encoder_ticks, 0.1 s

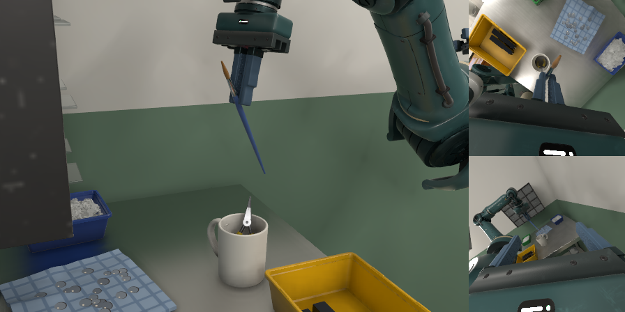R joints 47 15 4 136 -87 86 22, 327 -71 1264, 19 98 -7, 93 -20 -31, 110. L joints 31 138 -15 117 -55 101 123, 221 456 1195, -14 23 -96, 90 44 -3, 7. Torso joints 396. Camera -416 754 1334, 86 -39 -31, -41 -91 3
2580,2219,2090,3598,1054,3030,2303,110,2397,3617,1880,3384,1420,3193,3448,7,396

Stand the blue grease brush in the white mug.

2582,2220,2094,3596,1058,3031,2302,110,2409,3629,1896,3439,1372,3231,3505,0,395
